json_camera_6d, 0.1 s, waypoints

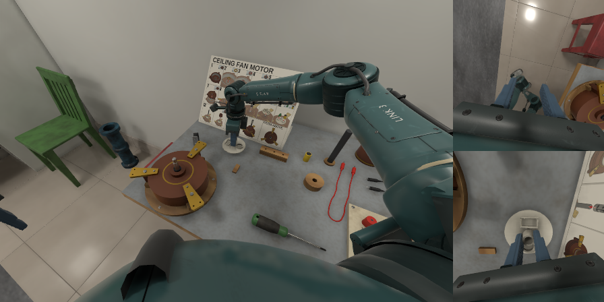R 30 -41 692, -1 70 72, 20 -70 68, 20. L -408 156 305, 0 69 72, 44 -64 62, 46. Base. Head -18 46. Camera 509, 0 -70 -72
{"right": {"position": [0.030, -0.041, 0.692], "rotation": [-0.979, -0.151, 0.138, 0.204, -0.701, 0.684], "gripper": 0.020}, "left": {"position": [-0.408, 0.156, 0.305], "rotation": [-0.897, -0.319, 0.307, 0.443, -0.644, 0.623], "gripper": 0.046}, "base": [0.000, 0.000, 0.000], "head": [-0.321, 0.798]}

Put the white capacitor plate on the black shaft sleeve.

{"right": {"position": [0.012, -0.059, 0.651], "rotation": [-0.979, -0.144, 0.146, 0.205, -0.701, 0.683], "gripper": 0.000}, "left": {"position": [-0.409, 0.156, 0.304], "rotation": [-0.898, -0.317, 0.304, 0.440, -0.645, 0.625], "gripper": 0.046}, "base": [0.000, 0.000, 0.000], "head": [-0.315, 0.788]}
